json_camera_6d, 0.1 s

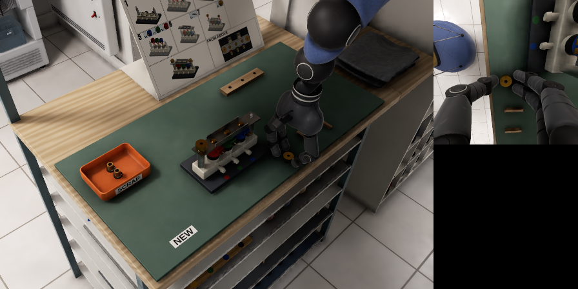R 170 21 1027, -6 67 74, -62 -61 50, 28, tips 0 -26 177, 15 25 178, -15 25 178. Base. Camera 785, 4 -69 -72
{"arm": {"position": [0.170, 0.021, 1.027], "rotation": [-0.781, 0.432, -0.452, -0.622, -0.606, 0.496], "gripper": 0.028, "thumb": [0.000, -0.026, 0.177], "index": [0.015, 0.025, 0.178], "middle": [-0.015, 0.025, 0.178]}, "base": [0.000, 0.000, 0.000]}

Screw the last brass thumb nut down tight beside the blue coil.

{"arm": {"position": [0.171, 0.024, 1.030], "rotation": [-0.781, 0.432, -0.452, -0.622, -0.607, 0.495], "gripper": 0.029, "thumb": [0.000, -0.026, 0.177], "index": [0.015, 0.025, 0.178], "middle": [-0.015, 0.026, 0.178]}, "base": [0.000, 0.000, 0.000]}
